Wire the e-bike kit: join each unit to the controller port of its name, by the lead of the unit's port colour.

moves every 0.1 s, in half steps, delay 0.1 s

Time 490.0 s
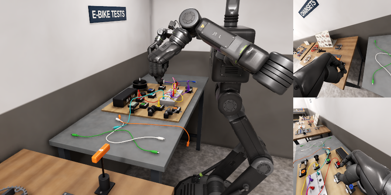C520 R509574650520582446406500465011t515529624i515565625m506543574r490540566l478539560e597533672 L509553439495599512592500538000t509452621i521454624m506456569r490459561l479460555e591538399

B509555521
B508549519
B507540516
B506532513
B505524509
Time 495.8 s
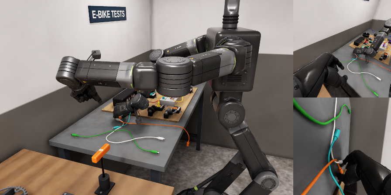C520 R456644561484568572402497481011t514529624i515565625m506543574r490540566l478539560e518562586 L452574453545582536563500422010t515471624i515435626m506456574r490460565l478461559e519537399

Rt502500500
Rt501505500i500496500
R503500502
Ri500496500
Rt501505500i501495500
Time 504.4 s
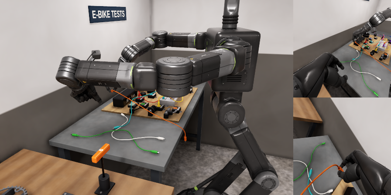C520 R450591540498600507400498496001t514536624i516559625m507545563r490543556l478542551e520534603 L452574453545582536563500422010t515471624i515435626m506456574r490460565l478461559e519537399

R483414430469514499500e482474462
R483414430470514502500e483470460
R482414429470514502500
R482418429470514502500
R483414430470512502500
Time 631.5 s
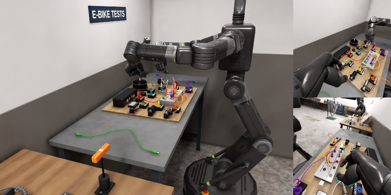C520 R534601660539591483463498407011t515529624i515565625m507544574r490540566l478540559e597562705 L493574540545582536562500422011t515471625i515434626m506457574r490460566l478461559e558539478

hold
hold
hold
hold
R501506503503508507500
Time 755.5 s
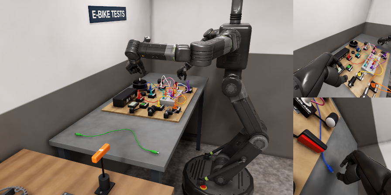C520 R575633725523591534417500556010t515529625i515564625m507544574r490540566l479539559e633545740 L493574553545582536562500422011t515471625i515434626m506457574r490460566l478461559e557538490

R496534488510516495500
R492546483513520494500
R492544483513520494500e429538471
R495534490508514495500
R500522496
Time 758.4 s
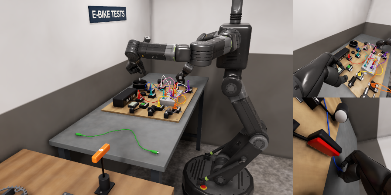C520 R574644721532587538426498568000t515536624i516557626m507544565r490541558l479540552e618554734 L493574553545582536562500422011t515471625i515434626m506457574r490460566l478461559e557538490

hold
hold
R501496506500490500500m500501498r499501499l500501499
R499494513500480500500
R498492522500470500500t502515495i503485494r500501499
R495494526500464500500t502509497i502490497r500501499
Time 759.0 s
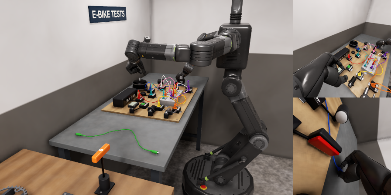C520 R573643723529587541421498561000t515536624i516557626m507545562r490542556l478542551e621552735 L493574553545582536562500422011t515471625i515434626m506457574r490460566l478461559e557538490

R496496528500460500500t501508498i501492498r500501500e555490519
R494498527500460500500m500500501e565498518
R496498528499460502500i501490497l500500501e568498516
R495496530499458502500t501511497i502488496e561488513
R495498530499460502500t501513496i502487495
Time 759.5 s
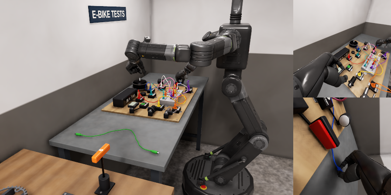C520 R571643730515587548405498533001t515535624i516557626m507545563r490543556l478542551e635550739 L493574553545582536562500422011t515471625i515434626m506457574r490460566l478461559e557538490

R493498529500460500500t502515495i503485494
R494500527500460500500t502516494i503484493l501500500
R494498527500458500500t502514495i502486495m500500499e550492504
R495498530499458502500t502516494i502485494
R495498530499460502500t502518493i503483493
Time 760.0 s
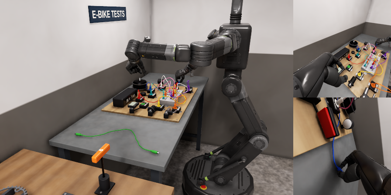C520 R568642737498586550400498499000t515536624i516557626m507545563r490543556l478542551e646547741 L493574553545582536562500422011t515471625i515434626m506457574r490460566l478461559e557538490

R495500530499460502500t502517494
R493502529500460500500t502514495i503485494
R494504525500468500500t501512496i502487495
R495506518500476500500t501507498i501492497l500500499
Rm500500501
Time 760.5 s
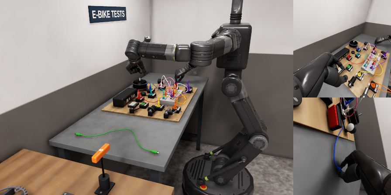C520 R566643743483586547405498468000t515536624i516557626m507545562r490543556l478542551e651545741 L493574553545582536562500422011t515471625i515434626m506457574r490460566l478461559e557538490

R502500504499494502500l500499500
Rt501509497i501490497l500500501
R502500501t501508498i501491498
hold
hold
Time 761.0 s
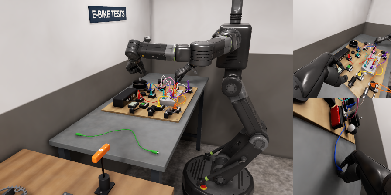C520 R566643744480586546407497464001t515536624i516558626m507545563r490543556l478542551e652546741 L493574553545582536562500422011t515471625i515434626m506457574r490460566l478461559e557538490

Rt501510497i502489496
Rt501512496i502487495
Rt502513496i503486495
Rt501507498i501493498
Rt500499500i500500501
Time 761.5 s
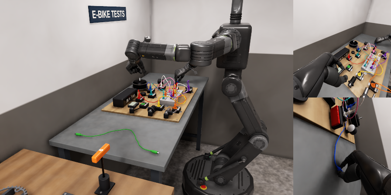C520 R566643744480586546407497464001t515536624i516558626m507545563r490543556l478542551e652546741 L493574553545582536562500422011t515471625i515434626m506457574r490460566l478461559e557538490

Ri499501500
Rt500498500i500501499
Rt500498500i500502499
Rt500497500i499503500
Rt500494500i499507500m500498503r500499502l501498502
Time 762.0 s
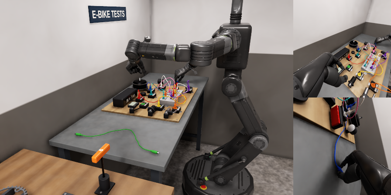C520 R566644744480586546407497464005t514533624i516560626m507545563r490543556l478542551e652546741 L493574553545582536562500422011t515471625i515434626m506457574r490460566l478461559e557538490

Rt501493500i499507499m500500504r500497504l500499503
Rt501494500i500504499m499499506r500498506l501498505
Rt501496500i500500499r500499503
Rt501497500i500498500r500500502l500500502
Rm500500502r500500502l500500502
R501498498504500500500m500500502
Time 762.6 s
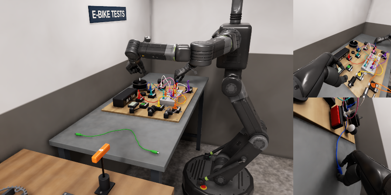C520 R566644744480587546407498464014t514526624i515565625m506543570r490540562l478540557e651546741 L493574553545582536562500422011t515471625i515434626m506457574r490460566l478461559e557538490

R502498497514502504500t501500501m500500502r500500502
R503498495523502508500m500500502r500500502l501500502
R503500495530502512500t500504500m500500502r500500502
R503500495535502513500t500504500m500500502
R503502492536504514500m500500502
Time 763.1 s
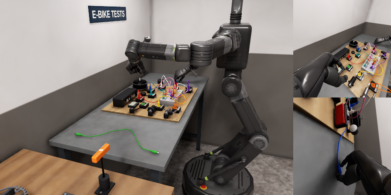C520 R566643744476577559406498465012t515527625i515565625m506543573r490540566l479539560e651549740 L493574553545582536562500422011t515471625i515434626m506457574r490460566l478461559e557538490

R504504493535504513500
R502504494530502512500e474524495
R501502498522502507500
R501500498
hold
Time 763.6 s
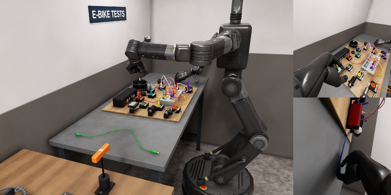C520 R566643743472558576406498467010t515529625i515565625m506543574r490540566l479539560e647554739 L493574553545582536562500422011t515471625i515434626m506457574r490460566l478461559e557538490

R503500499500500500500
hold
hold
hold
R501500498502512501500
R503502495501520503500
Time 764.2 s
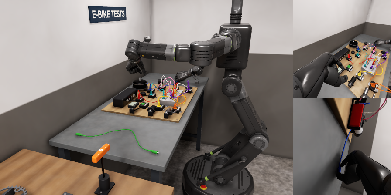C520 R567643743472558577406498467010t515529625i515565625m506543574r490540566l479539560e646554739 L493574553545582536562500422011t515471625i515434626m506457574r490460566l478461559e557538490

R504506493502518501500
R504506498
R500502500500502500500
hold
hold
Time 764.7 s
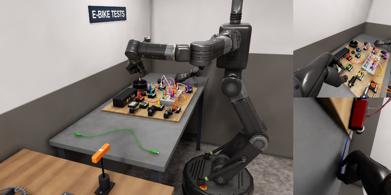C520 R567644742480557580403498477010t514529625i515565625m506543574r490540566l479539560e644557738 L493574553545582536562500422011t515471625i515434626m506457574r490460566l478461559e557538490

R502500501
hold
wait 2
R497498508500502500500
R491496513t502500499
R491498513500502500500
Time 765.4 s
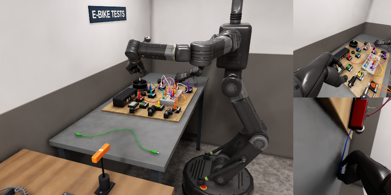C520 R567644743480557580403498478010t515529624i515565625m506543574r490540566l479539560e644557738 L493574553545582536562500422011t515471625i515434626m506457574r490460566l478461559e557538490

R497502505
R500504500t500500501
Rt500500501
hold
hold
hold
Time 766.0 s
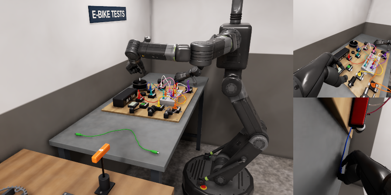C520 R566645744481557580402498478009t514530624i515565625m506543574r490540566l479539560e643557738 L493574553545582536562500422011t515471625i515434626m506457574r490460566l478461559e557538490

Rt501505500i500496500
hold
Rt502506500i501495500
Rt502505500i501495500
R502502501t501505500i501494500
Ri501494500
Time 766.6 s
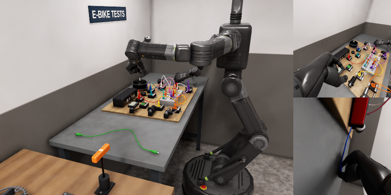C520 R566644744480557580403498478002t514535625i515561626m506543574r490540566l479539560e643557738 L493574553545582536562500422011t515471625i515434626m506457574r490460566l478461559e557538490

Rt501507497i501492497
Rt503519493i504481492m500500497r500500498l500500498
Rt504529487i505472486r500500497
Rt504530486i506470485m500500497l501500497
Ri505470485m500500497r500500497
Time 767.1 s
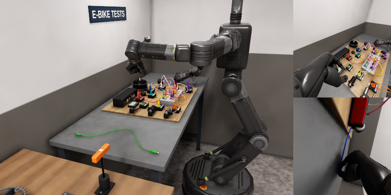C520 R566644744480557580403497478000t513538624i517559626m506543571r490540563l479539558e643557738 L493574553545582536562500422011t515471625i515434626m506457574r490460566l478461559e557538490

Rm500500497r500500497l501501498
Rt507529486m500500497l500500498
Rm500500497r500500497l500500498
hold
Rm500500497r500501497l500501498
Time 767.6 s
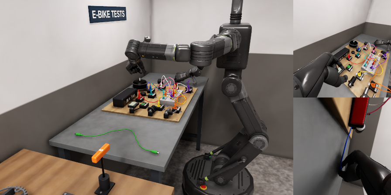C520 R566644744480557580403497478000t513538624i516559625m507544567r490540559l479540554e643557738 L493574553545582536562500422011t515471625i515434626m506457574r490460566l478461559e557538490

hold
Rm500500497r500501498l500501498
hold
hold
R503480499t507525489i505473488m500501499r499501499l500501499
R502456497t507523490i505475489
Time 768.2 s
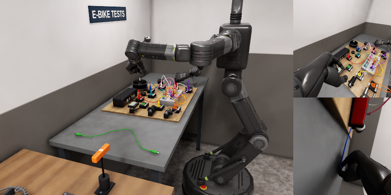C520 R566644744481557580403498478000t513538624i516559625m507544563r490542557l478541552e644557738 L493574553545582536562500422011t515471625i515434626m506457574r490460566l478461559e557538490

R498422489t506519493i504479492m500501499
R498400477t504511497i502487496r500501499l500500499
R496382462497498501500t503508498i501490497e540450509
R493372448494496498500t503509497e541450507
R490372439488490497500t503511496e540450504
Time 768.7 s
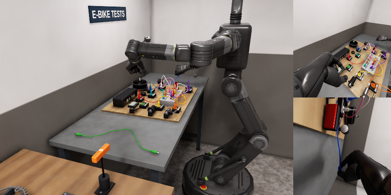C520 R565620737480559578403498477001t515536625i516559626m507545562r490543555l478542550e653546740 L493574553545582536562500422011t515471625i515434626m506457574r490460566l478461559e557538490

R486372434484486495500t502513496i501488496
R473376435478482493500t502511497i501490497
R458380440475480491500t502512496i502489496
R439384447473476490500t502514495i502487495
R426390452473474487500t502512496i502489496
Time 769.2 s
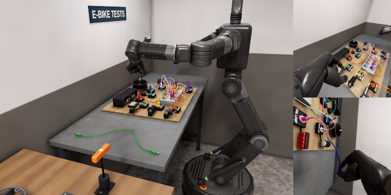C520 R557591721473572563407498463001t515536624i516559626m507545562r490543555l478542550e656537741 L493574553545582536562500422011t515471625i515434626m506457574r490460566l478461559e557539490

R410402463470472483500t502509497i501492497
R395412468469472482500e412452500
R382432476469472482500t501510497i501490497e393454493
R373446480471474482500t501509497i501491497e378458483
R371462472471472479500
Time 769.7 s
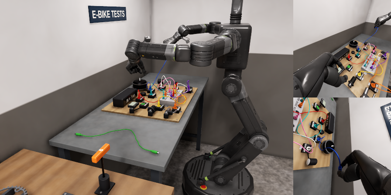C520 R531573713473589538418500443001t515536624i516559625m507545562r490543555l478542550e634527740 L493574553545582536562500422011t515471625i515434626m506457574r490460566l478461559e557538490

R377468451472470477500t502511497i502489497
R399482421470470476500t502513496i502488496
R423490394473470475500t502515495i503486495
R450500375476472475500t502516494i503484494e392506438
R465504366479474477500t502514495i502486495e400506433
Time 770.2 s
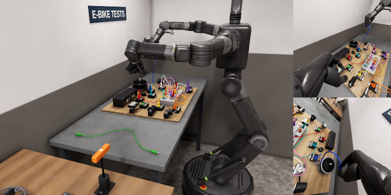C520 R508569692487599511434500425000t515537624i517559626m507545562r490543555l478542550e602526728 L492574553545582536562500422011t515471625i515434626m506457574r490460566l478461559e557538490

R477510366480474475500t501508497i500491497e408512429
R486520370481474474500e411520424
R502534375481472471500e426526426
R521554383483472470500i501492498
R544572398485472469500
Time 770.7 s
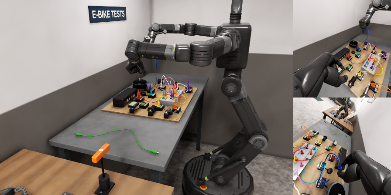C520 R506576659510599495453500412001t515536624i516559625m507545562r490543555l478542550e583531710 L492574553545582536562500422011t515471625i515434626m506457574r490460566l478461559e557538490

R560582410486474470500
R570590421488476471500
R571596427490476472500e481562464
R565604432490476472500e480564454
R555610440493478474500
